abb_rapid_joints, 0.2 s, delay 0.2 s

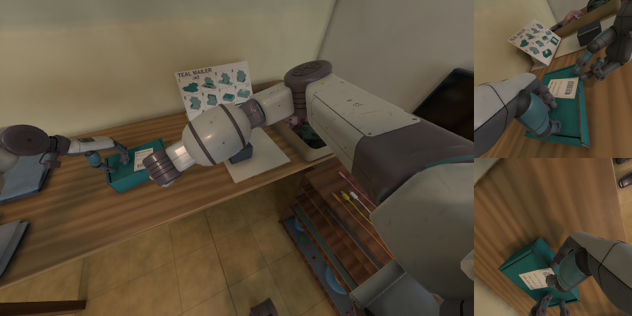R joints 114 25 -108 115 34 -60 -99, 714 110 92, 85 48 -22, -19 -10 -98, 6, tips 22 40 153, 23 78 155, 9 54 93. L joints 96 56 -74 95 91 -51 -23, 778 238 94, 2 -3 -100, -58 82 -3, 30, tips 21 -33 153, 30 -83 155, 6 -83 155. Torso joints 404. Base. Camera 216 -33 592, 59 -27 -76, -42 -91 0
T_ROB_R: MoveAbsJ [113.8,25.5,-108.4,115.0,34.0,-60.2,-99.4], vmax, fine, tool0;
T_ROB_R: g_MoveTo 5.9;
T_ROB_R: Set_thumb [21.6,39.8,153.1];
T_ROB_R: Set_index [23.5,78.4,155.4];
T_ROB_R: Set_middle [8.8,53.9,92.8];
T_ROB_L: MoveAbsJ [96.3,56.1,-73.6,94.9,91.3,-51.2,-22.9], vmax, fine, tool0;
T_ROB_L: g_MoveTo 29.9;
T_ROB_L: Set_thumb [21.4,-32.8,153.0];
T_ROB_L: Set_index [29.8,-82.9,154.8];
T_ROB_L: Set_middle [6.0,-83.2,154.9];
Set_torso [404.2];
Set_base [0.0,0.0,0.0];

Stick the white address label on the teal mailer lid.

T_ROB_R: MoveAbsJ [114.5,25.4,-108.0,114.9,35.1,-60.3,-99.9], vmax, fine, tool0;
T_ROB_R: g_MoveTo 4.4;
T_ROB_R: Set_thumb [21.6,39.6,153.4];
T_ROB_R: Set_index [23.5,75.4,154.4];
T_ROB_R: Set_middle [8.8,53.8,92.3];
T_ROB_L: MoveAbsJ [95.8,56.1,-73.7,94.8,91.4,-50.5,-23.2], vmax, fine, tool0;
T_ROB_L: g_MoveTo 30.6;
T_ROB_L: Set_thumb [23.8,-32.6,153.9];
T_ROB_L: Set_index [30.1,-83.7,154.5];
T_ROB_L: Set_middle [6.0,-83.4,154.9];
Set_base [0.2,0.0,0.0];
